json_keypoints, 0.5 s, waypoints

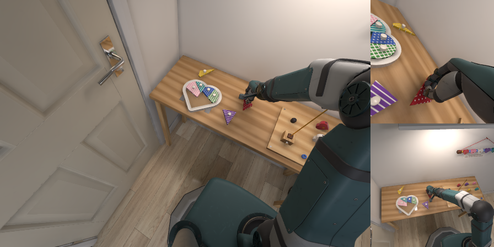R 529 252 56, 0 0 -100, 89 45 0, 7, tips 15 35 124, 24 55 126, 6 58 125. Camera -9 211 689, 37 28 -89, 59 -80 0
{"arm": {"points": [529.1, 251.6, 176.4, 516.9, 245.6, 56.4, 541.3, 257.8, 56.4], "thumb": [15.2, 34.6, 124.4], "index": [23.9, 55.2, 125.6], "middle": [6.5, 58.4, 125.0]}}

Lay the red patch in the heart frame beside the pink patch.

{"arm": {"points": [480.6, 343.4, 204.8, 473.1, 337.3, 84.8, 488.9, 349.5, 84.8], "thumb": [15.6, 38.6, 123.5], "index": [23.0, 52.7, 124.9], "middle": [6.5, 55.8, 124.5]}}
